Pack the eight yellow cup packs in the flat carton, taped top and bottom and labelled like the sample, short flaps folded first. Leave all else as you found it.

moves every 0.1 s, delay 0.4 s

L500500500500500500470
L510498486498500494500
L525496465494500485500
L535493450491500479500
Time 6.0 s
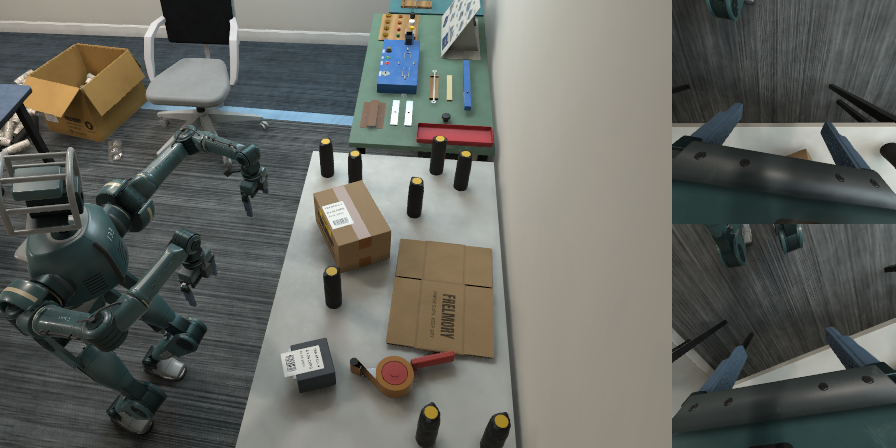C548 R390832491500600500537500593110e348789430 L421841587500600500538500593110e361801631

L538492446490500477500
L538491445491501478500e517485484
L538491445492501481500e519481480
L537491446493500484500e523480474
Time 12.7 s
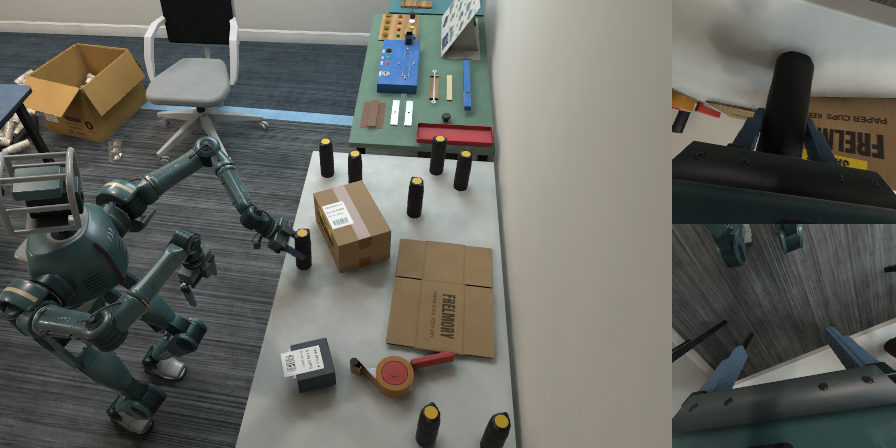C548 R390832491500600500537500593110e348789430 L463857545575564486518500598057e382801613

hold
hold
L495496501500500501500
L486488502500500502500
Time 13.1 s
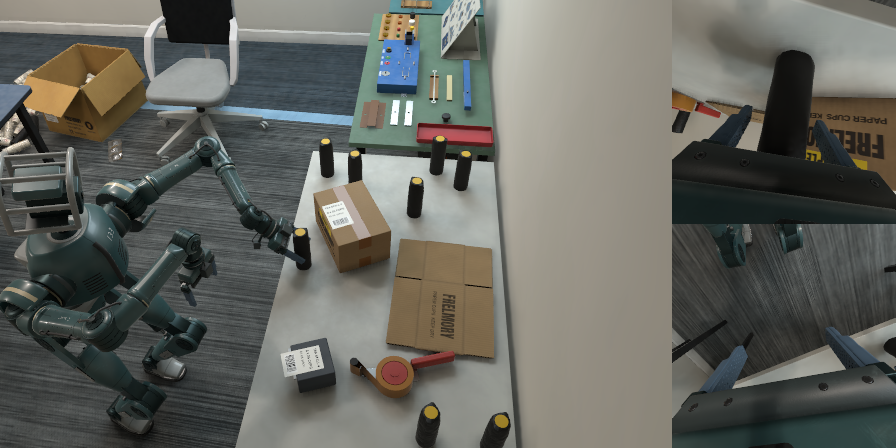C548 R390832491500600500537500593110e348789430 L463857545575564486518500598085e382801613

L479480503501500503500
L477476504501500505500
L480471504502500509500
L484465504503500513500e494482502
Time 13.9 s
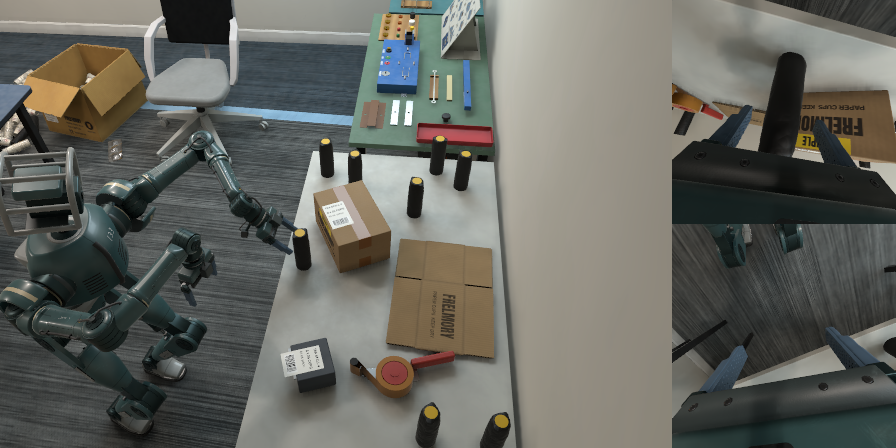C548 R390832491500600500537500593110e348789430 L453845547568572488518500598085e377798618

hold
L500501500
hold
R500498500 L500499500
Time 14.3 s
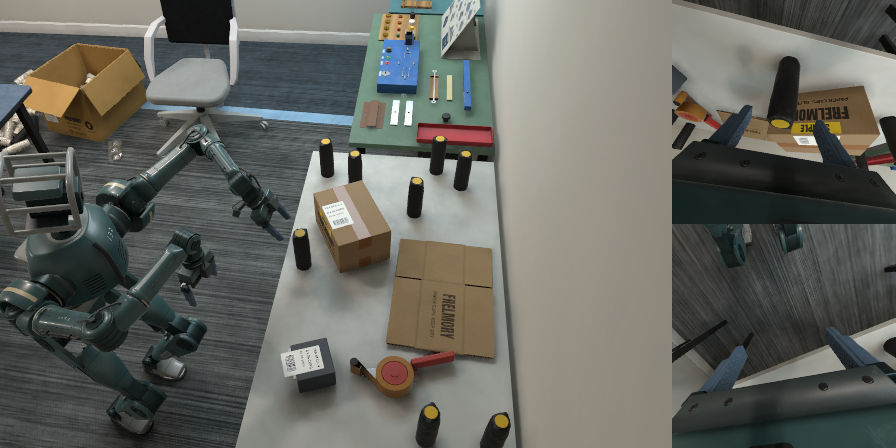C548 R390832491500600500537500593110e348789430 L447830548552585490518500598085e376790615

R500493500e500493500 L500493500e500492499
R500485500e500485500 L500485500e500483499
R500477500e500478500 L500477500e501478499
R500473500e500475501 L500473500e501476499
R500474500e500475501 L500474500e501476499
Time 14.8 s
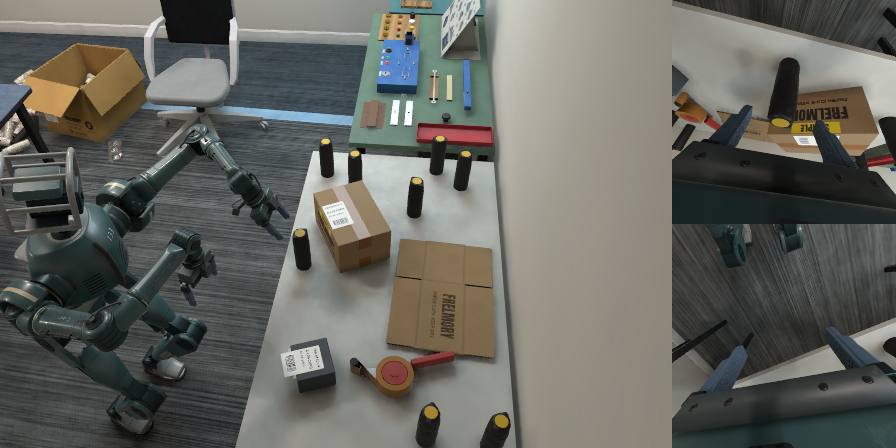C548 R390832491500600500537500593110e348789430 L447830548552585490518500598085e377789615

R500476500e500477500 L500476500e500476499
R500477500e500478500 L500477500e500477499
R500478500e500478500 L500478500e501478499
R499479500e500478500 L500478500e501478499
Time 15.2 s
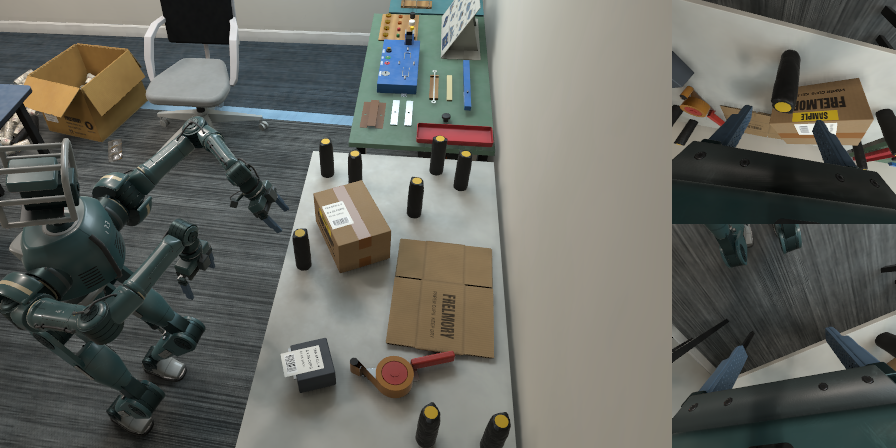C548 R390822491500600500537500593110e348780430 L447820548552585490518500598085e377781615

R500479500e500478500 L500479500e501478499
R500482500e500480499 L500482500e501479500
R500488500e501484499 L500488500e501483500
hold
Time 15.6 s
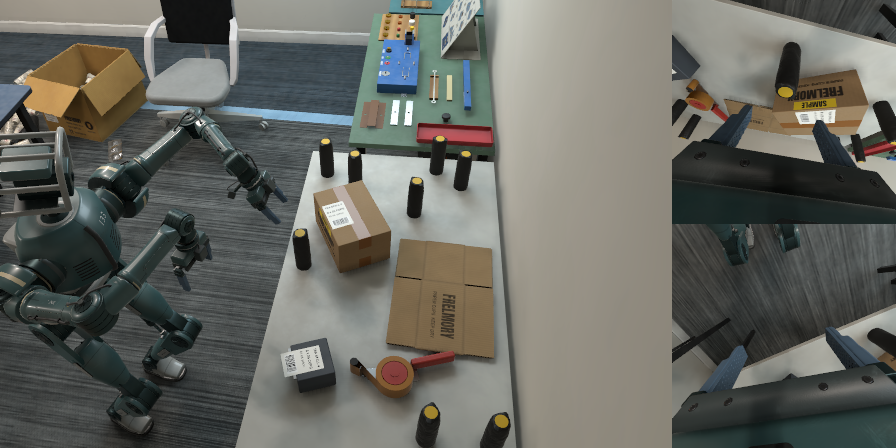C548 R390812491500600500537500593110e348771430 L447810548552585490518500598085e376772615

hold
hold
L500499500
hold
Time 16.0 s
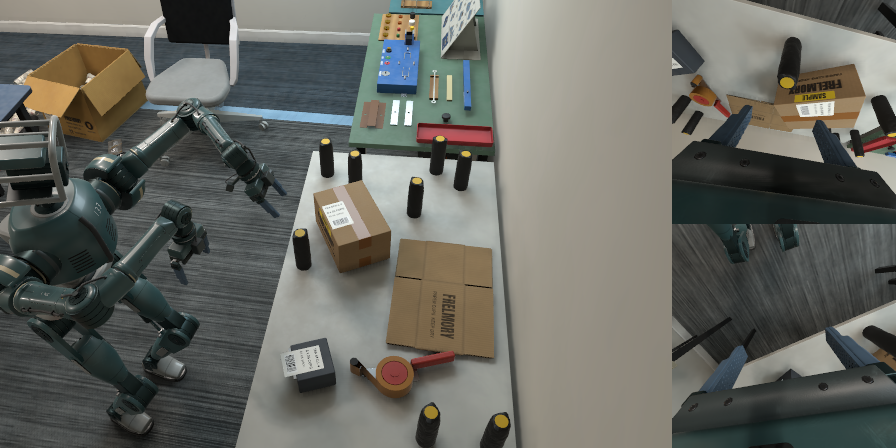C548 R390806491500600500537500593110e348763430 L447804548552585490518500598085e377763615

B501501500
B506503500
B514508501
B523513501
B530519502
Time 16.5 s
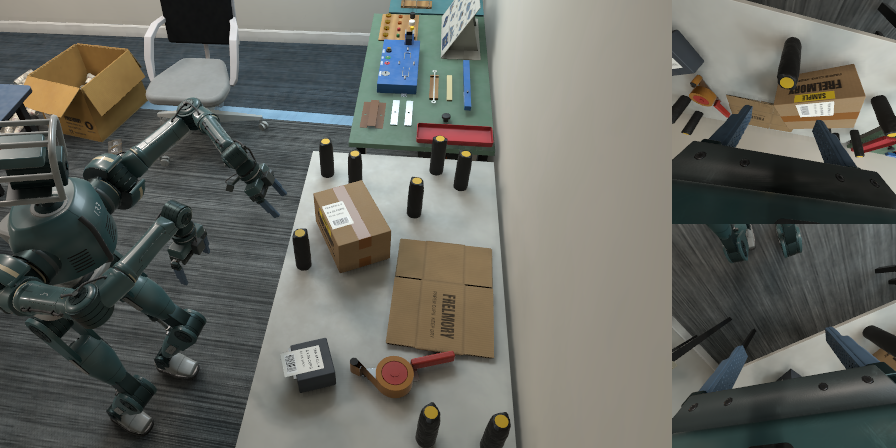C548 R390806491500600500537500593110e348762430 L447804548552585490518500598085e377763615

B538523502
B544527502
B550530502
B554533503
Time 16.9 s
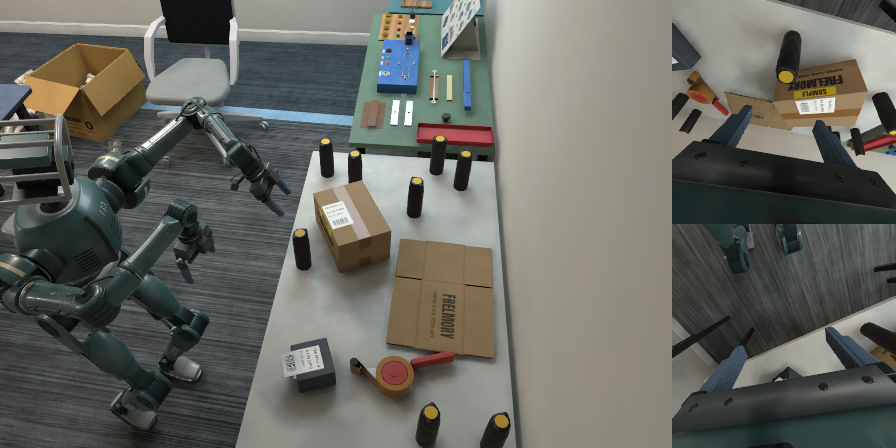C548 R396806492500600500537500593110e354762431 L453804549552585490518500598085e382763616

B558535504
B561536504
B562537503
B562537503
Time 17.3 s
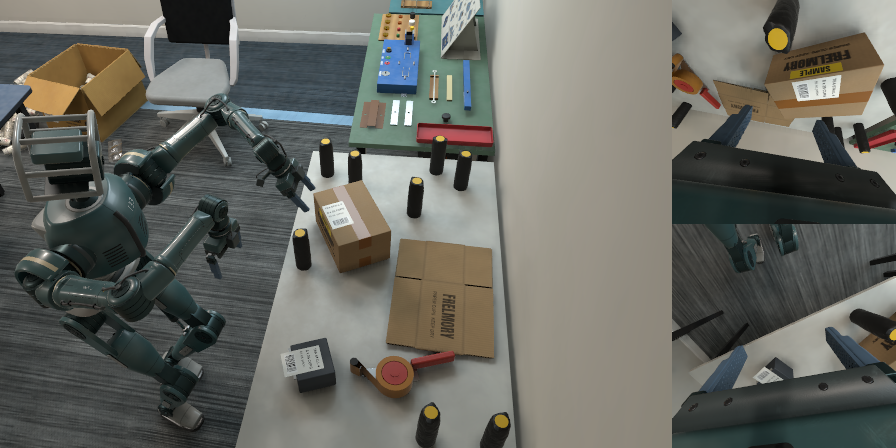C548 R416806496500600500537500593110e375762434 L473804553552585491518500598085e402763620

B561537503
B559535503
B556533503
B551530503
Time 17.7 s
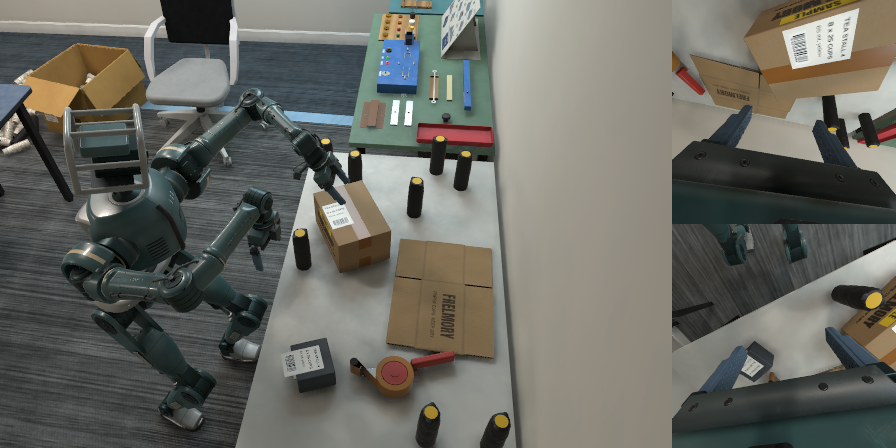C548 R445806502500600500536500593110e404762440 L501804560552585491516500599085e429763626

B546528502
B539524502
B532519502
B524515502
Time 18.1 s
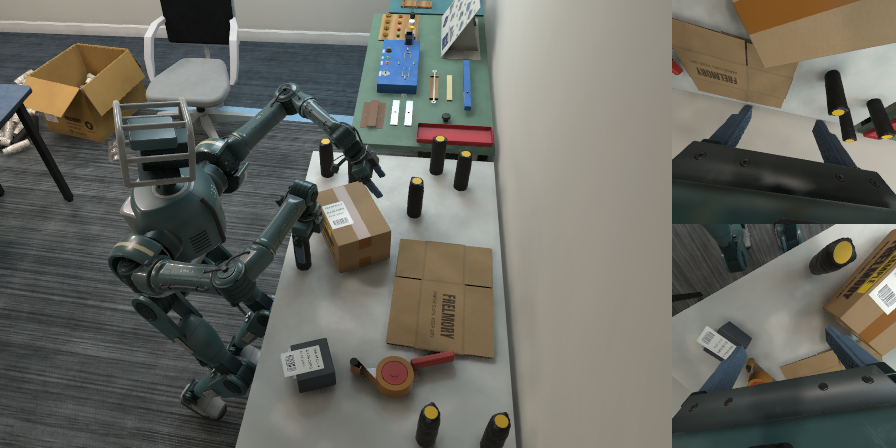C548 R474806508500600500535500594110e433762445 L530804566552585491516500599085e457763632

B517510501
B508505500
hold
hold
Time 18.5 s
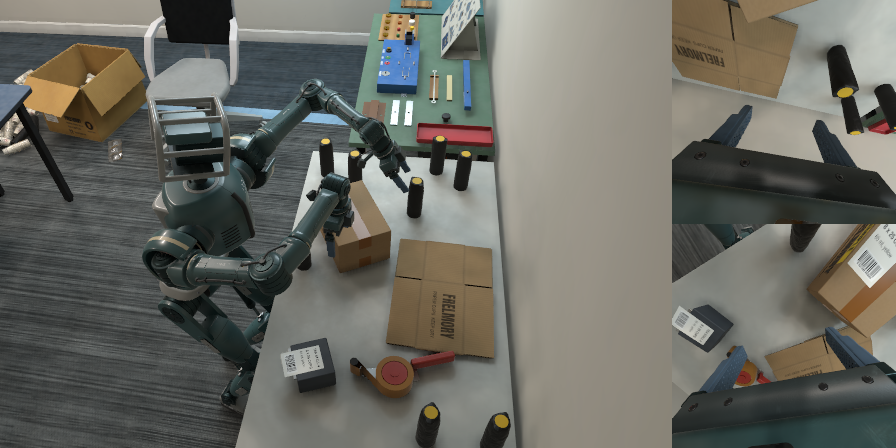C548 R494806513500600500534500594110e453762450 L549804571552585492515500599085e476763636

hold
hold
hold
hold
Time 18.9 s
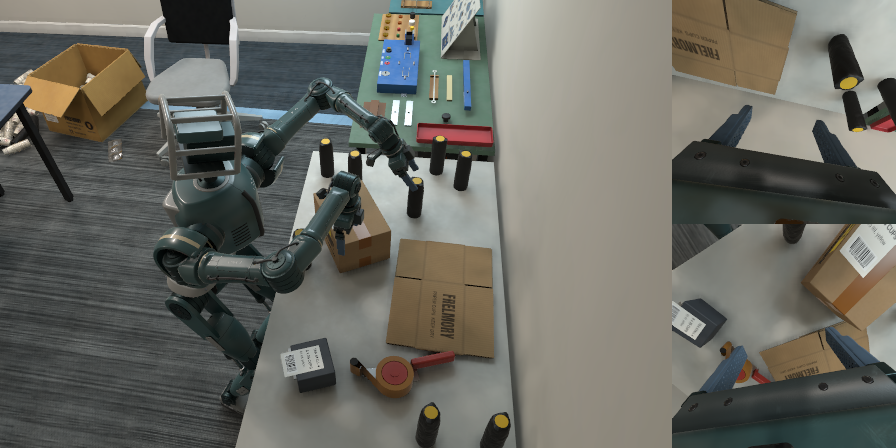C548 R499806514500600500534500594110e459762451 L554804572552585492515500599085e481763637

R516506484501511498466 L520518502499498500497
R533513468502523495500 L540537503498496501500
R539516462503535492500 L550549503496493503497
R535513467504542490500 L546547503493489503500
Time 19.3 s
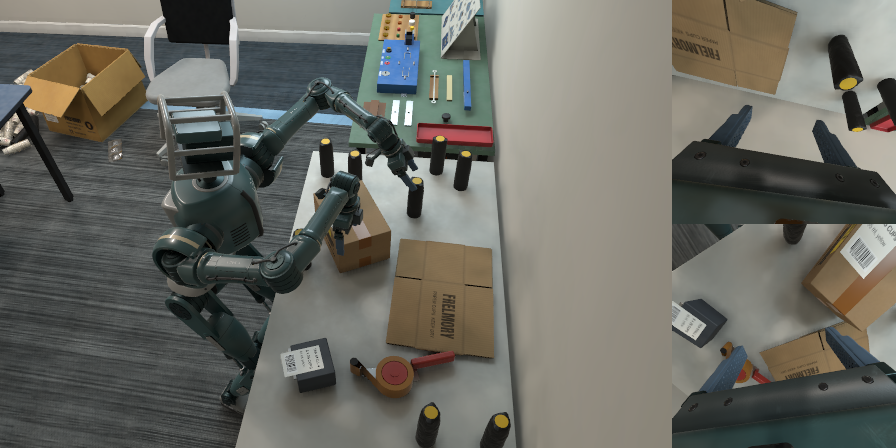C548 R499806514500600500534500594110e458762451 L554804572552585492515500599085e481763637

R531510471506546489500 L532542504487477505497e519511478
R531511471508546489500 L519537502481465508500e514509482
R531511470510546490500 L508531500478458510497e511509486
R531511470512546490500 L502527500479456510500e508511490
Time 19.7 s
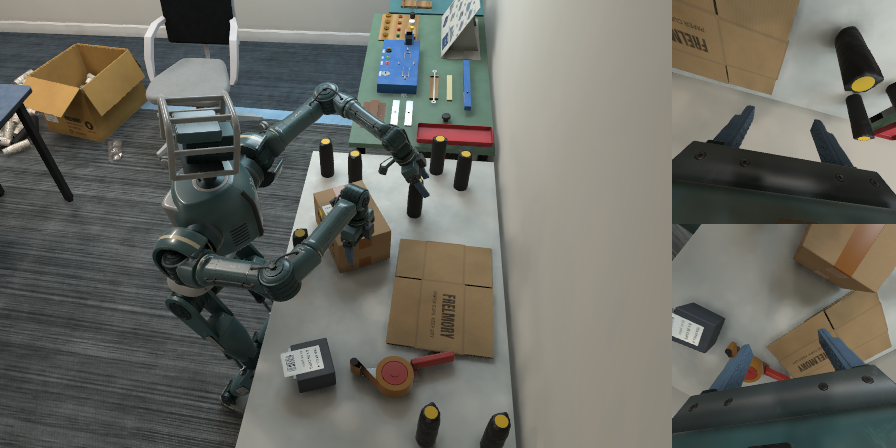C548 R509810503506600501559495580087e457765446 L567816573551586492509503600079e487766632

R531510471514545490500 L499525500480455510497e506508491
R531510471515544490500 L498526500481455511500
R531510471517544490500 L498533500482456510497
R531511471519544490500 L498543500485461509500
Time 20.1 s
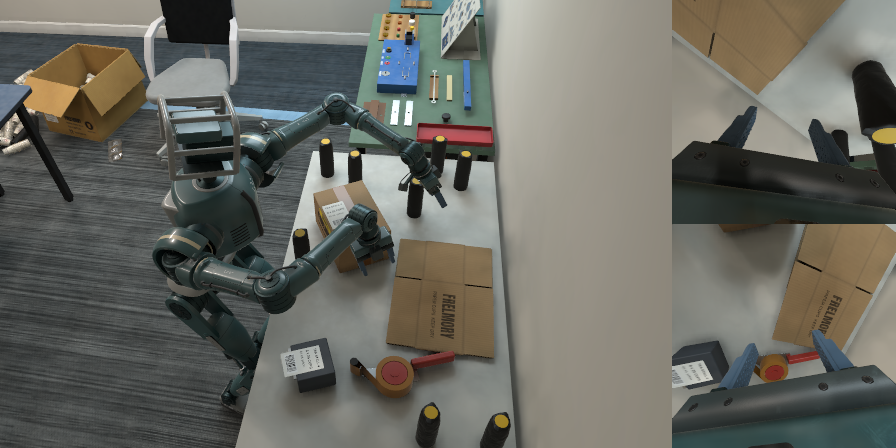C548 R522815491523597502594477526076e454767439 L576832574545589493465525590073e493770624

R531510471521543490500 L499555500491475506497
R531510471523542490500 L500558500496489502500e507523488
R528513474524540490500 L500540500499497500497
R524518478526539490500 L500515500
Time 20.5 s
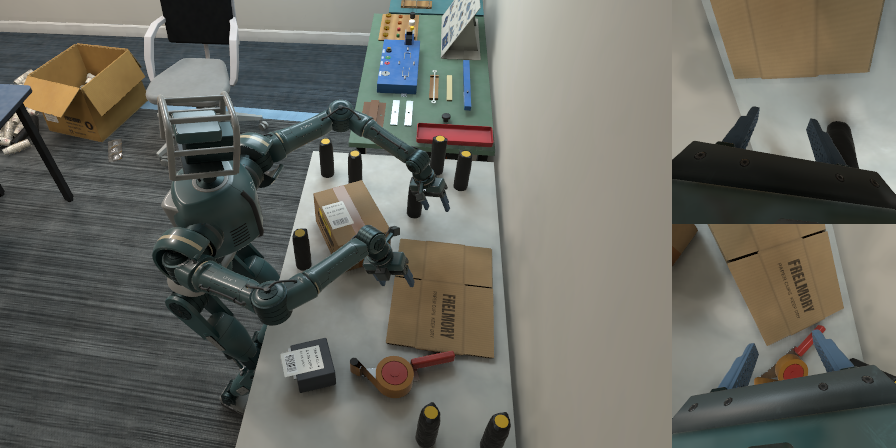C548 R535819479538592503585466460076e452772434 L575843574535593494416535542067e496775620

R516526486528538490500 L500500500500501499497
R509535492528537491500 L500499500
R504548498524530493500 L500500500500500500497
R502557500518522494500 L500500500
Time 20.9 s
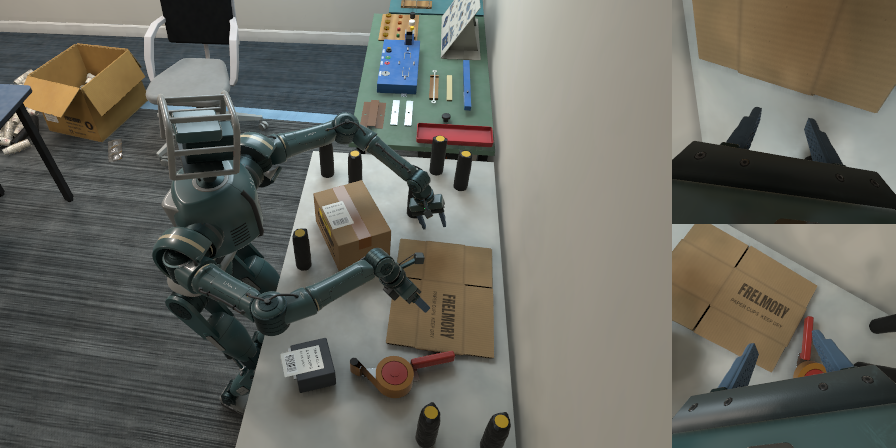C548 R548824467553585504541479411076e451779431 L575865574532595494407532518061e499784615

R501563499510512496500e499534505 L500500500500500500497
R501559500504505499500
R500538501 L500500500500500500497
R499514501
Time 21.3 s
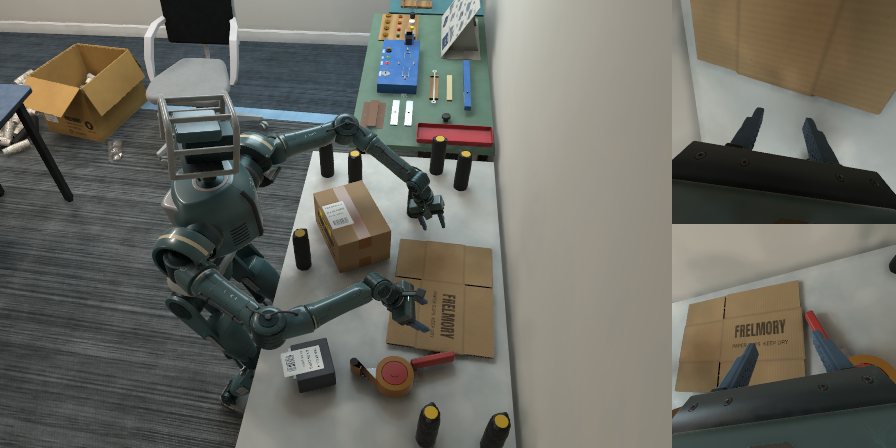C548 R553838463565576505492514401076e449791428 L575865574532594494407533519055e499784615

L500500500500500500497
L500500500
L500500500500500500497
hold
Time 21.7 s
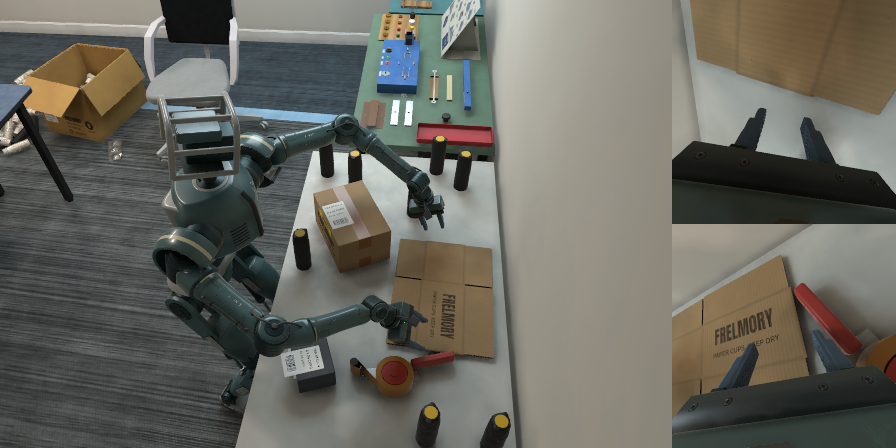C548 R553861463568573504481523405076e449803431 L575865574532594494407533518049e499784616

L500500500500500500497
L500500500
L500500500500500500497
hold
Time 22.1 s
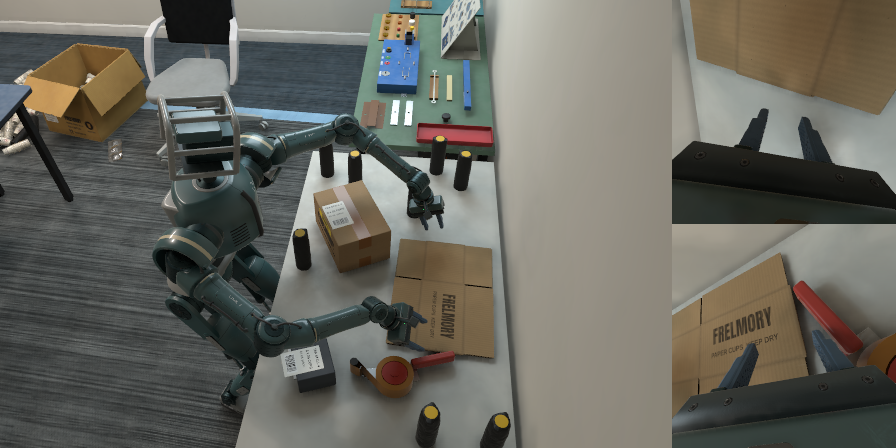C548 R553861463568573504481523405076e449803431 L575865574532594494407533518043e499784616

L500500500500500500497
hold
L500500500500500500497
hold
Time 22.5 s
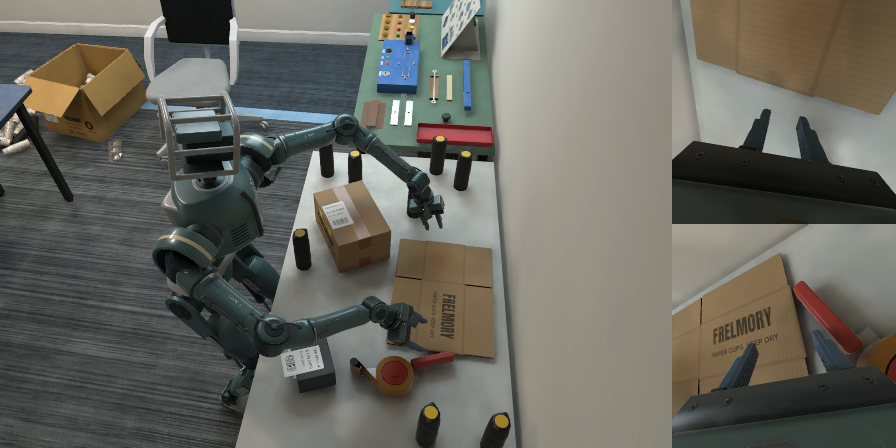C548 R553861463568573504481523405076e449803431 L575865574532594494407533518037e499784616

L500500500500500500497
hold
L500500500500500500497
R502510503 L498511497
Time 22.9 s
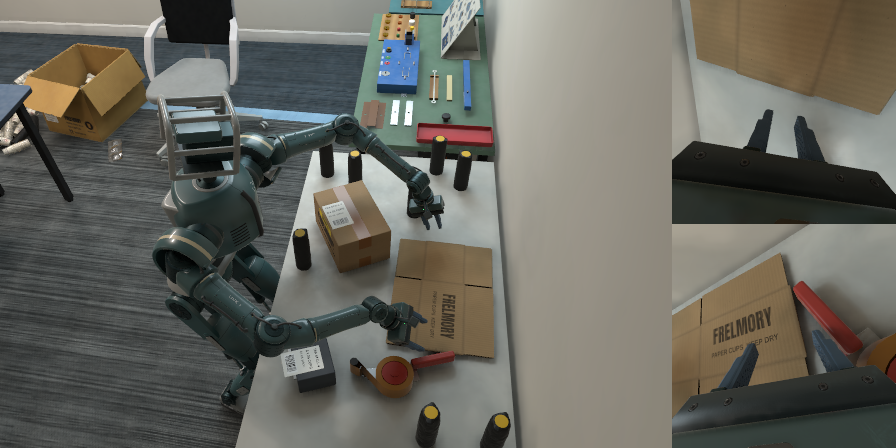C548 R553861463568573504481523405076e449803431 L575865574532594494407533518031e499784616

R503526509499499499500 L496527492500500501497
R503532510 L495532491
R502523507 L498523493500500500497
R501510505 L499511495
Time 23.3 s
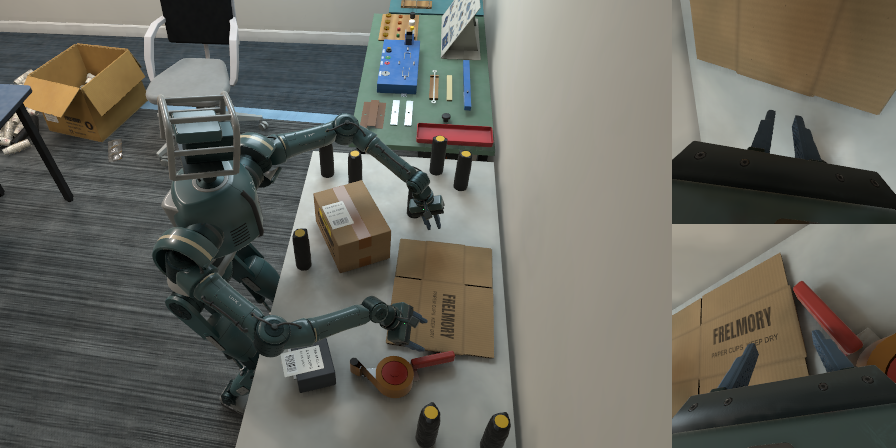C548 R553861463568573504481523405076e449803431 L575865574532594494407533518025e499784616

R501504507 L498505493500500500497
R503502508 L498505490e502500494
R503502508 L499505487499500500497e503499492
R502499507 L498505487
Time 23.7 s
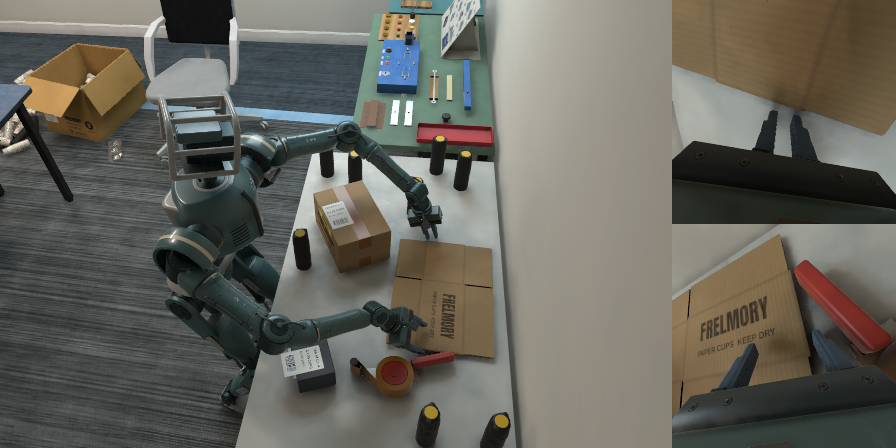C548 R554871466568573504482522404076e450808436 L574875571531595494407532518020e500789612

R502494505 L499505489498501500497
R502488506 L499505488
R502483506 L500504487498501500497
R501480506 L499504487
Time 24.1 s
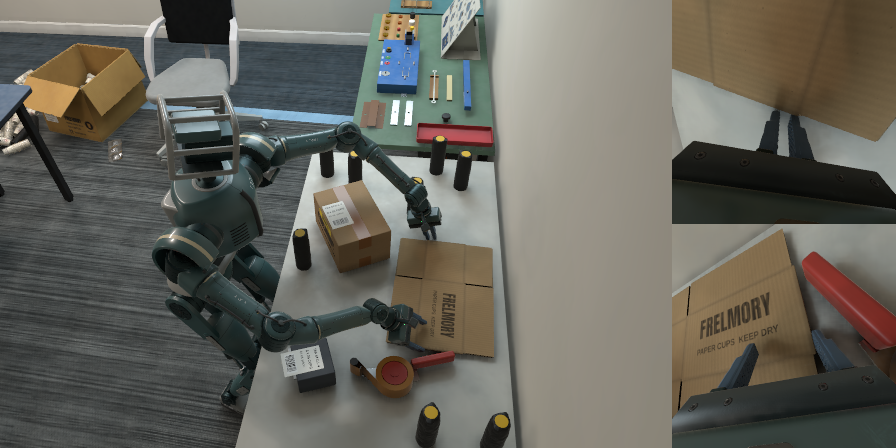C548 R554872469569573504482522404077e451809438 L573875570532595495407532518014e501789611

R501477507 L499503487497500500497
R501473507 L499503485
R502470508e502483495 L499502485496501500500
R502469508 L498502482493502501500
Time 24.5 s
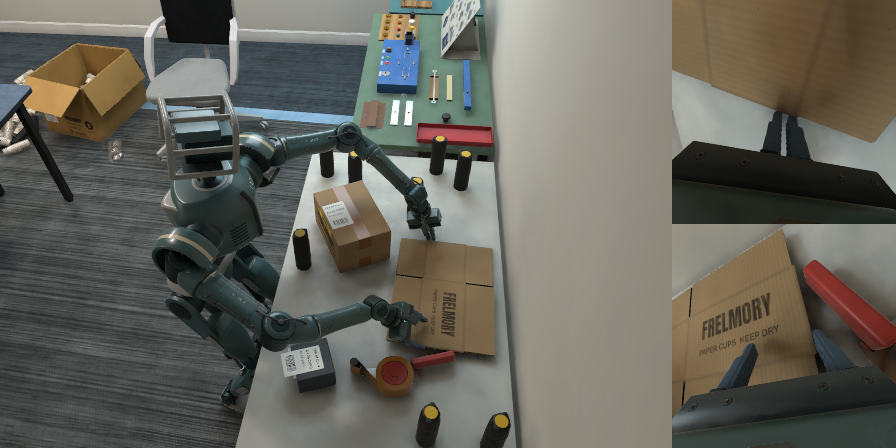C548 R554868469568573502481521404078e451807437 L573875570531595496407531519006e501789610

R501470509 L496501479488501502500
R501471510 L495500475483501503500
R502471513 L494497470481502503500
R502472515 L493495463479502503500
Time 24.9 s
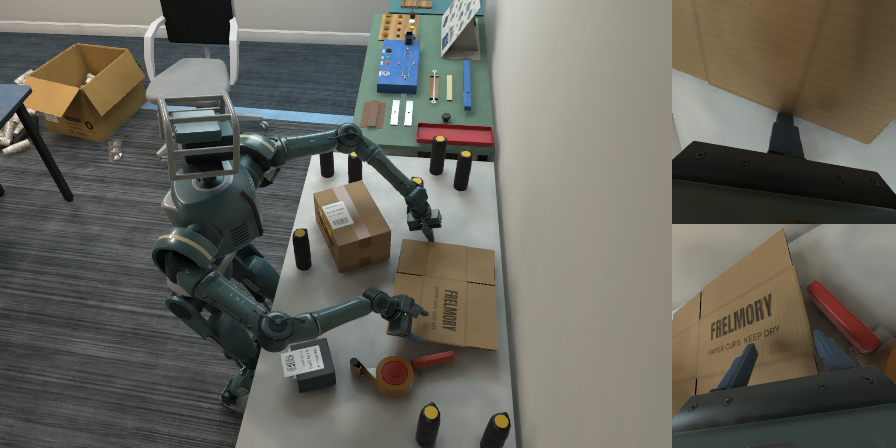C548 R554859468568573502481521404078e451802434 L573875569531595496407532518000e501789609

R502473520503498500506 L492493456478502503500
R502477525 L492491449477502504500
R502481531 L491489444476503504500
R503486527 L492489450476503503500
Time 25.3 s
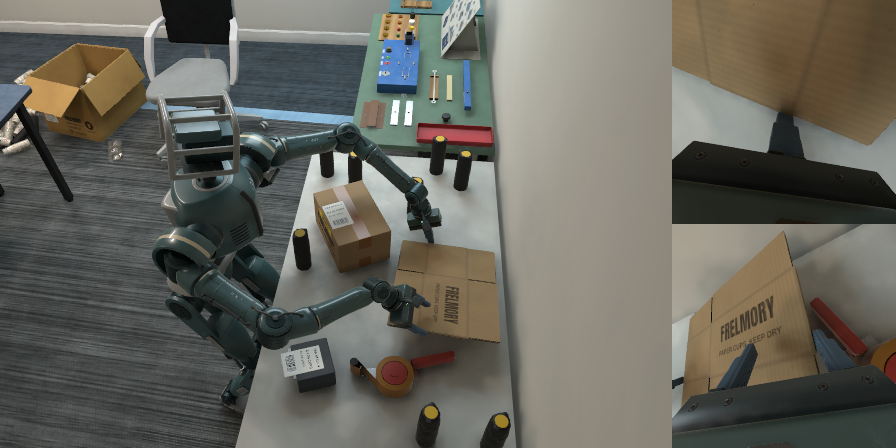C548 R555846468568573501480519404080e451796433 L572875566529594481406531512000e500791613

R501491513 L493493465478501503500
R501495515 L494494466479501503500e498518497
R501500511 L494495465480501503500e498519494
R501505512 L496494469480501503500e496521494
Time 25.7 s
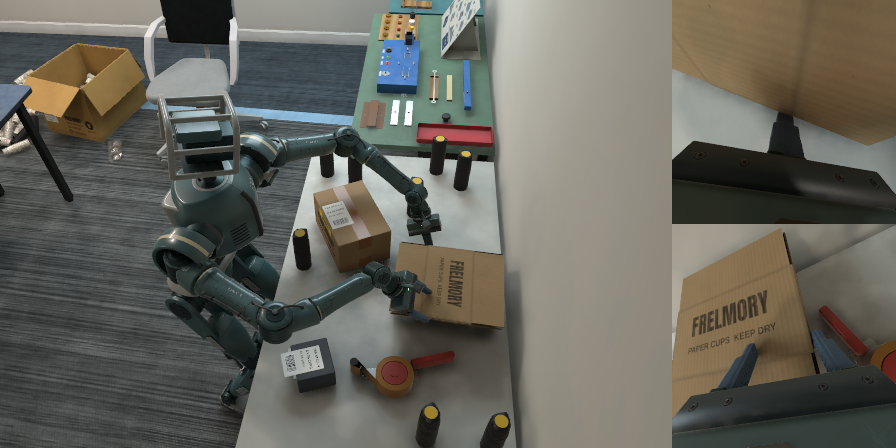C548 R555834473570572502480522404077e452791433 L570873551524588458404529505000e499796613

R502509517 L496495475480501503500
R501511515e505500509 L496485491484500502500
L494470510
R499513504 L494457524
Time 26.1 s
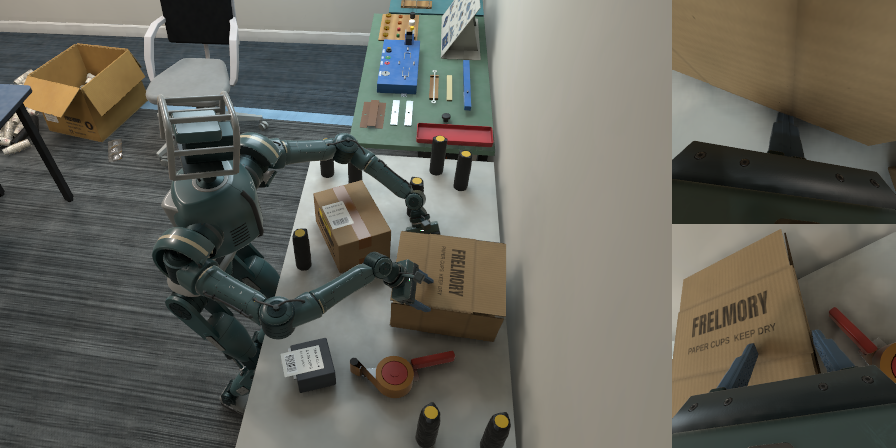C548 R556829477569572503481523405078e454789435 L568872540521574437403525498000e497804613

R502511512499500501510 L492457529
R504511520499500501500 L492459529
R506516526 L493458527
R506519528499500501490 L493457525
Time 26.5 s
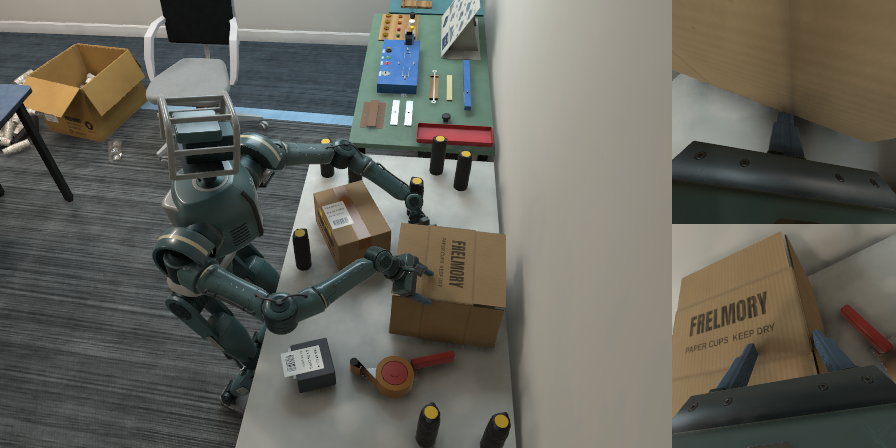C548 R557829482569572505482524405076e456788438 L566867537519561423403521493000e495808616

R505523527 L493457524e487478522
R504525521 L494457523e489479518
R503527520 L494454519
R501523515 L495464511
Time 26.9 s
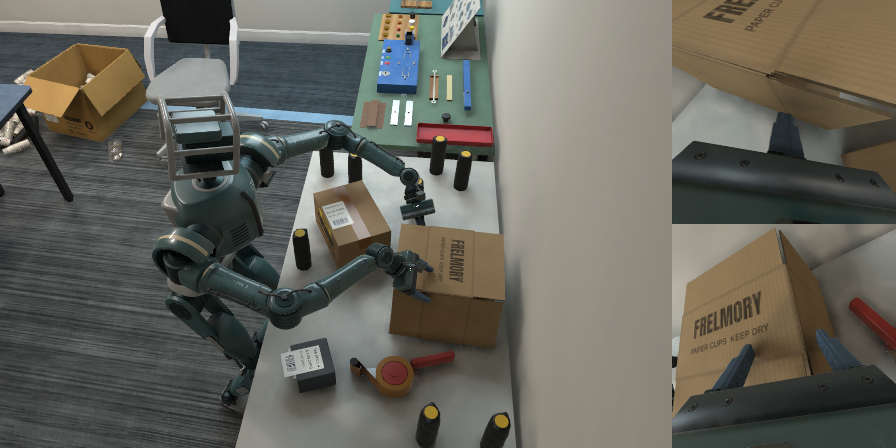C548 R558832490569572504482523404087e459790444 L562849548519561423403522493000e490798629

R501509506 L498484508
hold
hold
hold
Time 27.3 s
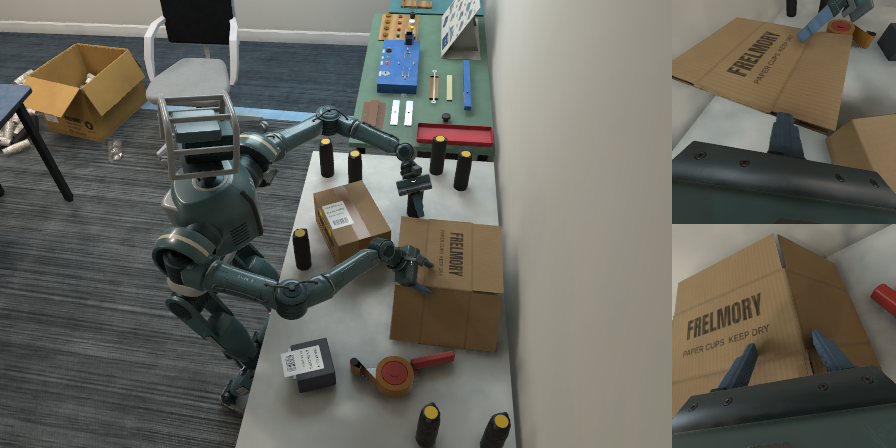C548 R560840499569572504482522404076e462793453 L559831559519561423403521493000e484790638

hold
L497483509
L495468517
L496472515500500500500
